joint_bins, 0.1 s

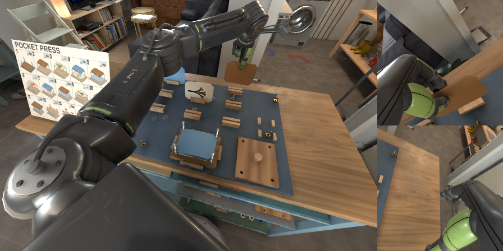R joints 114 45 -76 111 83 -97 65, 457 -159 296, 0 0 -100, 100 0 0, 96, tips 15 -12 123, 21 106 124, 4 106 125, -13 107 122, -28 104 102. L joints 97 23 -89 50 65 -73 52, 709 236 155, -1 -1 -100, -93 -38 1, 0, tips 15 -38 124, 24 -52 125, 7 -52 125, -10 -42 57, -22 -41 52. Torso joints 319. Base. Head 38 50. Camera 84 47 483, 50 39 -77, 61 -79 0

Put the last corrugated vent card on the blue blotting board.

128 128 128 128 128 128 128 255 128 128 128 128 128 128 128 128 128 128 128 128 128 128 128 131 136 132 143 133 116 131 0 128 128 128 128 128 128 128 128 128 128 128 128 128 128 128 128 128 128 128 128 128
